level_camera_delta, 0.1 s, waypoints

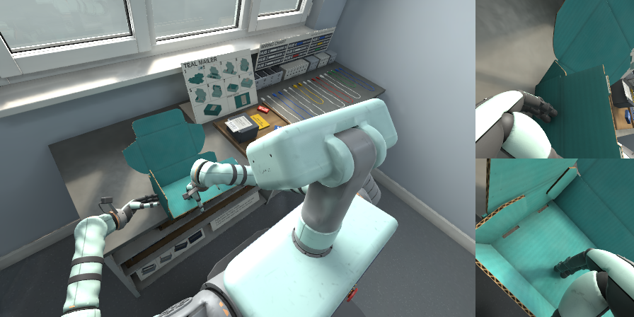R -47 782 446, 20 92 -34, -55 39 74, 81, tips 13 -11 103, 18 88 105, 3 89 105. L -180 728 415, 93 0 37, 28 -67 -69, 73, tips 13 4 105, 18 -81 105, 3 -82 105. Base. Camera 1537, 11 75 66, 99 -14 0

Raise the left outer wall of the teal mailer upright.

R502509499496499498500t499500500i500502500m502518496 L475505543500487501501t500499500i500499499m500499500 B500500500
